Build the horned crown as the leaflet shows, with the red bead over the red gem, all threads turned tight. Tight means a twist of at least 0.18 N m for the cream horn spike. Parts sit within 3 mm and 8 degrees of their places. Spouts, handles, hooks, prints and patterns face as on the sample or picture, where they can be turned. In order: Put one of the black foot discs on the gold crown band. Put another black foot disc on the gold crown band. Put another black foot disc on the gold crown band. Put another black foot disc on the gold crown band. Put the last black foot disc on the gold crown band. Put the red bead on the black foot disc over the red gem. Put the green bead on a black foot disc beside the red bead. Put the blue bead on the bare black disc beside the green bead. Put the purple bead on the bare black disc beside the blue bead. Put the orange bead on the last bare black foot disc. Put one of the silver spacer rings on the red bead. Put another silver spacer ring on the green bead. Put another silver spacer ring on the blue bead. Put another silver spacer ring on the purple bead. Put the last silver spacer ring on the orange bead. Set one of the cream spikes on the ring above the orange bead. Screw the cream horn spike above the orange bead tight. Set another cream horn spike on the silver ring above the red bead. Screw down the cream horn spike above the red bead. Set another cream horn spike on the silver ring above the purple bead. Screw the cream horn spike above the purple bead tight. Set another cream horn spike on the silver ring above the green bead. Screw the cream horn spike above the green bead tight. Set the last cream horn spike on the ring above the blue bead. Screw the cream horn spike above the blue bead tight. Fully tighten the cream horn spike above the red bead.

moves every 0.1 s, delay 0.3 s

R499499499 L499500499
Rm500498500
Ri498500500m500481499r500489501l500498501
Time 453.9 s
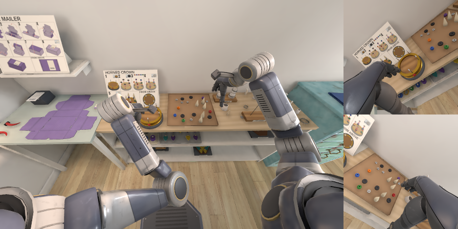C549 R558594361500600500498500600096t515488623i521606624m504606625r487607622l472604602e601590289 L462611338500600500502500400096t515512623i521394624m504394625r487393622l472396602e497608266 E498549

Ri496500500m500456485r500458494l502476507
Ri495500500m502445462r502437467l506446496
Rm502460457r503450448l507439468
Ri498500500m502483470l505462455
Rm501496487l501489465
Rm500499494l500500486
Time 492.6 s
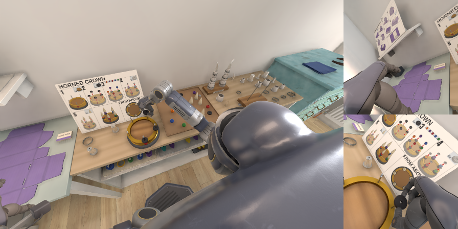C552 R463632358493599491422500563016t517525607i517567607m506545563r490543556l478542551e546620314 L377609259455583534566556450096t515512623i521394624m504394625r487393622l472396602e478624236 E463552

R501503499
hold
hold
hold
R500505500
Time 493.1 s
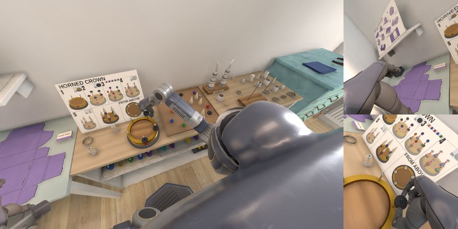C552 R463634358493599491422500563016t516526606i517568608m506545563r490543556l478542551e546621313 L377609259455583534566556450096t515512623i521394624m504394625r487393622l472396602e478624236 E463552

R500512500
R500519499
R500522498t501504498i501494498
R500518498t500501500i500498500
R500511499t500499500i500501500
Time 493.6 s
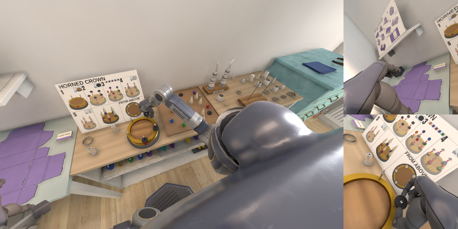C552 R463637358493599491422500563016t516526606i517568608m506545563r490543556l478542551e546622311 L377609259455583534566556450096t515512623i521394624m504394625r487393622l472396602e478624236 E463552

R501505499t500498500i500502500
Rt500496500i500503499
R500499499t499495501i499504500
Rt499497500i499503500m500499502r500499502l500499501
Rt500499500m500499506r500498504l500498504
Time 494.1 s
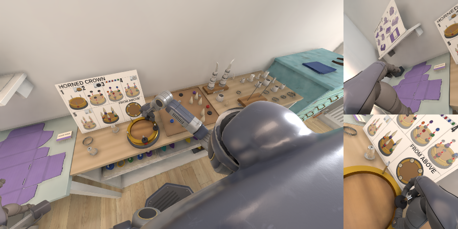C552 R463645358493599491422500563018t516524607i517570609m506545563r490543556l478542551e546625306 L377609259455583534566556450096t515512623i521394624m504394625r487393622l472396602e478624236 E463552

R500493499r500499503l501497504
R500484500m500500506r500499506l501499505
R502471501m500500505e502489518
R504463502500501500500i500500499m500500505r500499505l500500502e502485523
R507469507500505500500r500500502l500500502
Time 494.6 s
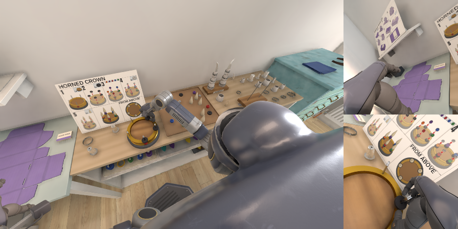C552 R463644358493599491422500563023t516520607i516573608m506543568r490541559l478540554e546625307 L377609259455583534566556450096t515512623i521394624m504394625r487393622l472396602e478624236 E463552

R511480512500508500500t500499500i500502500r500500502
R516491518500513500500l500500502
R520498522500516500500i500501500
R522504524500517500500l501500501
R522507526500518500500
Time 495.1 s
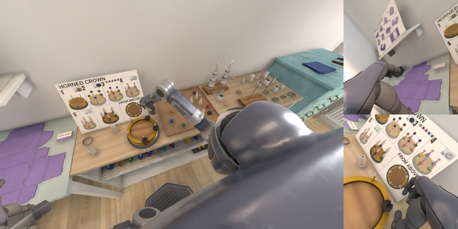C552 R466630361493599492426500568024t516520607i516574607m506543574r490540565l478539558e547619315 L377609259455583534566556450096t515512623i521394624m504394625r487393622l472396602e478623236 E463552

R523507526500518500500
R523507526500517500500e504500499
R523507526501517500500e504499501
R523507526501518500500e502499501
R522506526500518500500
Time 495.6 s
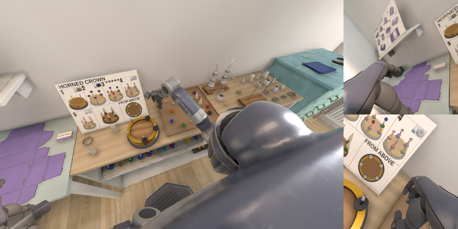C552 R478632375490599494452500588025t516519607i516575608m506543574r490540566l479539559e549621313 L377609259455583534566556450096t515512623i521394624m504394625r487393622l472396602e478624236 E463552

R522506526500517499500
R522507526501517499500
R523507526501517500500
R523507525500517500500
R523506525500518500500
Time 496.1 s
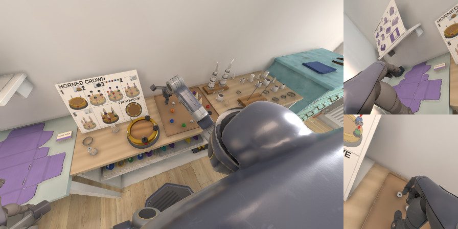C552 R491636390489599497483501599025t516519607i516575608m506543574r490541566l479539559e550620314 L377609259455583534566556450096t515512623i521394624m504394625r487393622l472396602e478624236 E463552

R522506526501518500500e499492510
R522507526501517499500e499490512
R522507526501517499500
R522507525500517500500
R521506524500517500500
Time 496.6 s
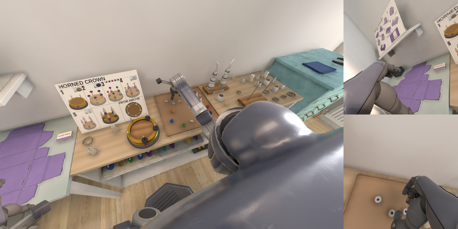C552 R504640405489599501517501599025t516519607i516575608m506543574r490541566l479539559e549617318 L377609259455583534566556450096t515512623i521394624m504394625r487393622l472396602e478624236 E463552

R521506524501517500500
R518509520501515500500
R514512515501513500500
R509513510
R504513505500502499500
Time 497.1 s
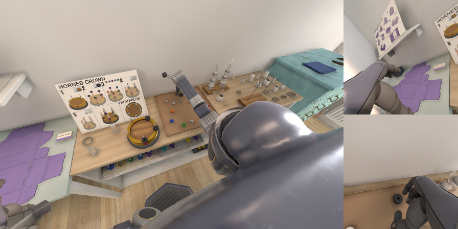C552 R516645419490599505547500588025t516519607i516575608m506543574r490541566l479539559e546611325 L377609259455583534566556450096t515512623i521394624m504394625r487393622l472396602e478623236 E463552

R501507501
R500501499
hold
hold
hold
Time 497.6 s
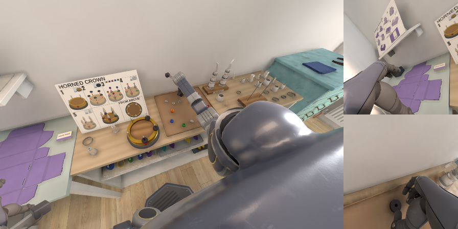C552 R520651424491599506558500582025t516519607i516575608m506543574r490541566l479539559e543609327 L377609259455583534566556450096t515512623i521394624m504394625r487393622l472396602e478623236 E463552

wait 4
R500503498
R501508499
R501512499
R500514499t500504500i500496500
R499512499i500495500
R500508499i501495500
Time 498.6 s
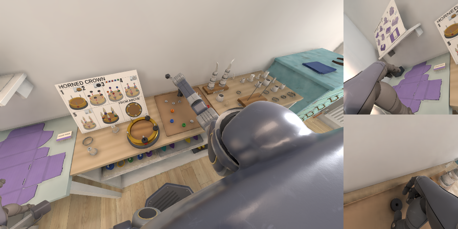C552 R521654424492599506558500582025t516519607i516575608m506543574r490541566l479539559e543610327 L377609259455583534566556450096t515512623i521394624m504394625r487393622l472396602e478623236 E463552

R500503498i501495500
Rt501502499i501495500
Rt501503499i500498500
R500499499t500500499i500499499
Rt500503499i500497498m500500497r500500498l500500498
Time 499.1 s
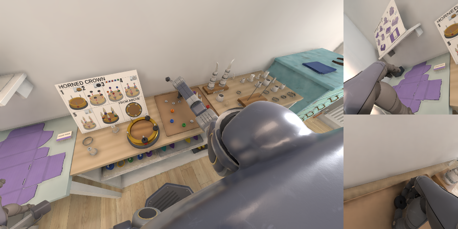C552 R521659424491599506557500582018t516523607i517568608m506543574r490541566l479539559e542610326 L377609259455583534566556450096t515512623i521394624m504394625r487393622l472396602e478623236 E463552

Rt500505499i501495498r500500497
R500498499m500500497l501500497
R500493499t500506498i501493498m500500497r500500497
R500485499m500500497r500500497l501500498e504496503
R500472499m500500497r500500497l500500498e506493505
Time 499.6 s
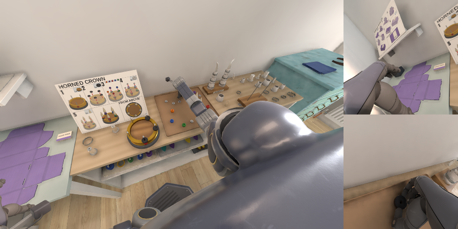C552 R521659424491599506557500582016t517524606i517568607m506544572r490540564l479539558e542611326 L377609259455583534566556450096t515512623i521394624m504394625r487393622l472396602e478623236 E463552

R499461498i501492497m500500497r500500497l500500498
R493456492500498500500
R485458484500495501500m500500497r500501497l500501498
R475469475500491500500
R468483468500486500500
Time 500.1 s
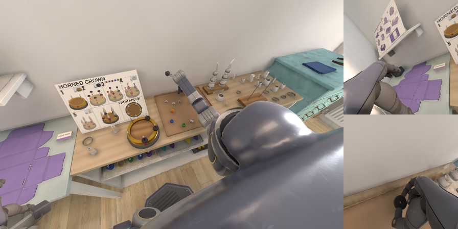C552 R520646424491599506557500582016t517525607i517568608m506544567r490540560l479539554e544608328 L377609259455583534565556450096t515512623i521394624m504394625r487393622l472396602e478623236 E463552

R463491463500484500500m500501498r499501498l500501499e501512489
R462494462499484500500e500510490
R461495462499485500500e497509491
R460495462500485500500r500502499l500501499
R461495462500484500500
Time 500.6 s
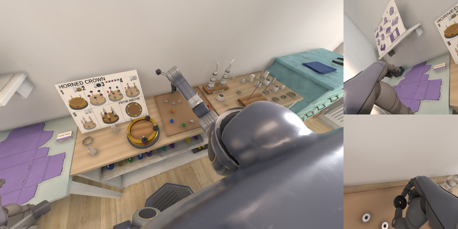C552 R504634409490599505538499593016t517525607i517568608m506544564r490542557l479541552e545612324 L377609259455583534566556450096t515512623i521394624m504394625r487393622l472396602e478623236 E463552

R462495462500484500500
R462494462499485500500e493503497
R461494462499485500500e492501500
R462494462500485500500e490501500
R462495462500484500500e489501500
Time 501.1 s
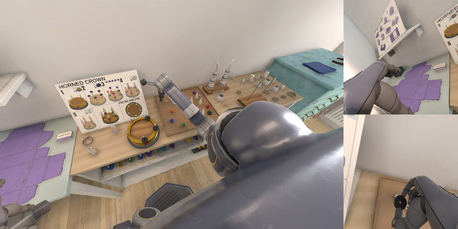C552 R482632389489599502509499600016t517525607i517568608m506545563r490543556l478542551e542617320 L377609259455583534566556450096t515512623i521394624m504394625r487393622l472396602e478624236 E463552

R461495462500484500500e487499502
R462495462499485501500e485498503
R462494463499485501500e484497504
R463495464500485500500e483495505
R467497467500486500500
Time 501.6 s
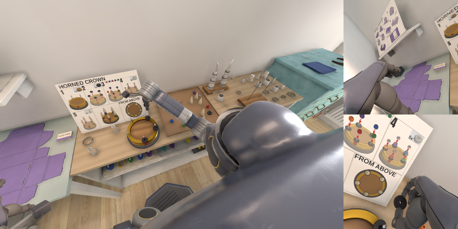C552 R461629369490599498480500598016t517525607i517568608m506545563r490543556l478542551e536617320 L377609259455583534566556450096t515512623i521394624m504394625r487393622l472396602e478623236 E463552

R473501473500487500500
R483506482500492501500
R491509490
R497506496
hold
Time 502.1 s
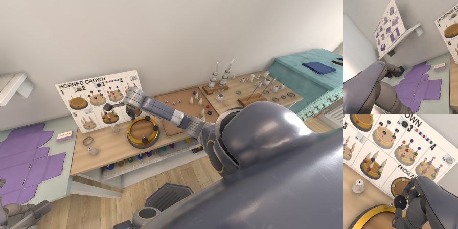C552 R443628352491599496455500589016t517525607i517568608m506545563r490543556l478542551e528616322 L377609259455583534566556450096t515512623i521394624m504394625r487393622l472396602e479623236 E463552

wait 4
R501500500
Rt499505498
hold
hold
R501500499
R501502499
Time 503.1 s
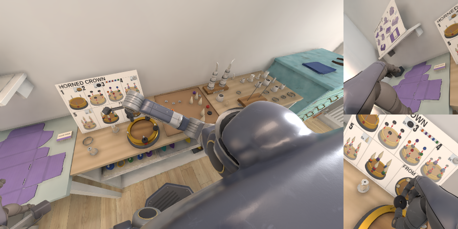C552 R441631351490599495455500589016t517525607i517568608m506545563r490543556l478542551e527617320 L377609259455583534566556450096t515512623i521394624m504394625r487393622l472396602e478623236 E463552

R501504499
R501504499
R501504499
R501504499
R500504499
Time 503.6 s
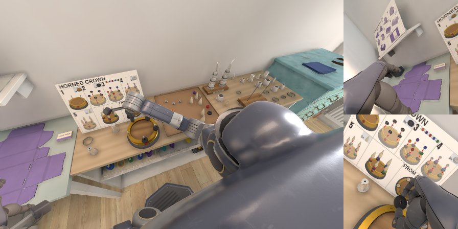C552 R441632351490599495455500589016t516525607i517568608m506545563r490543556l478542551e528617320 L377609259455583534566556450096t515512623i521394624m504394625r487393622l472396602e478623236 E463552

R500504500
R501503500
R501501499
hold
hold
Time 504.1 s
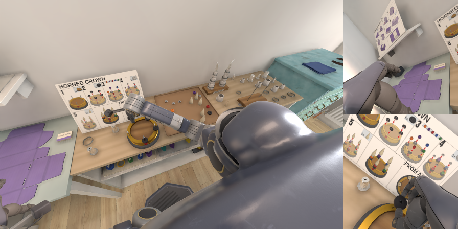C552 R441634351490599495455500589016t516525607i517568608m506545563r490543556l478542551e529619318 L377609259455583534566556450096t515512623i521394624m504394625r487393622l472396602e478623236 E463552

R500505499
R500513499
R501519500e505505494
R501522499t499504499i501494498e506505494
R501518499t500501499i501498499e504505494
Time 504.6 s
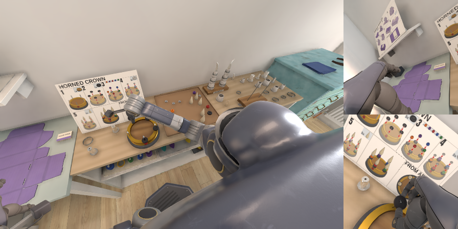C552 R441636351490599495455500589016t516525607i517568608m506545563r490543556l478542551e529619318 L377609259455583534566556450096t515512623i521394624m504394625r487393622l472396602e478623236 E463552

R501511499t500499500i500501500
R500505499t500498500i500502500
Rt499496500i499504500
Rt499495501i499504500
Rt500497500m500499502r500499502l500499501
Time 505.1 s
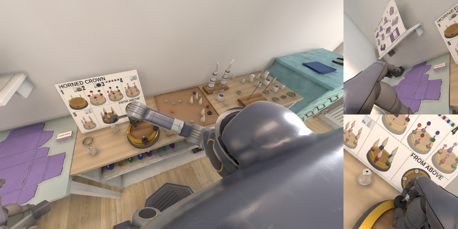C552 R442645351490599495455500589017t516525607i517568608m506545563r490543556l478542551e531622314 L377609259455583534566556450096t515512623i521394624m504394625r487393622l472396602e478624236 E463552

R501498499i500502500m500499506r500498504l500498504
R501492499t501501499m500498507r500496505l501497504
R501483500m500500506r500498506l501499505
R503470500m500500505r500500504
R509461501m500501504r500501503l500500503
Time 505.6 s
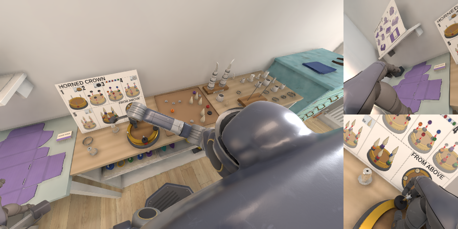C552 R442645351490599495455500589024t516520607i516573608m506544566r490542558l478541552e531622314 L377609259455583534566556450096t515512623i521394624m504394625r487393622l472396602e478624236 E463552

R524468505500498499500r500500502
R541482509500497499500t500498500i500501499r500500502l500500502e525502497
R550495511500496500500r500500502e534510485
R552503511500496500500i500501500l501500501e534514476
R552507511500496500500e530514471
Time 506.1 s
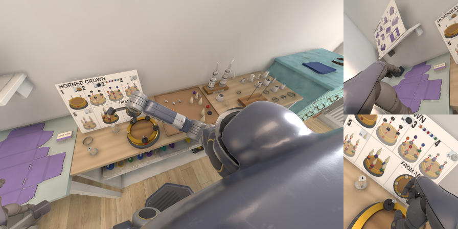C552 R447631352490599495454500589023t516520606i517574608m506544574r490541564l478539558e532619318 L377609259455583534566556450096t515512623i521394624m504394625r487393622l472396602e478624236 E463552

R551508511500496500500e526512469
R551508511500496500500
R552507511500496499500
R552507511500497499500
R552507511500497499500
